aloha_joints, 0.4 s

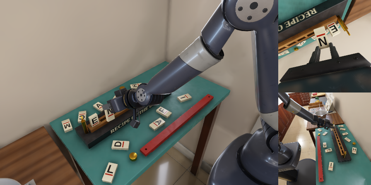R joints -29 36 104 41 -18 -15, 570 235 133, 79 21 -58, -9 97 23, 33. Torso joints 519. Camera 83 506 626, 59 -52 -62, -68 -73 -3
[-0.510, 0.623, 1.814, 0.716, -0.309, -0.258, 0.30, 0.519]

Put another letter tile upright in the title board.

[-0.674, 0.781, 1.768, 0.902, -0.847, -0.437, 0.20, 0.519]
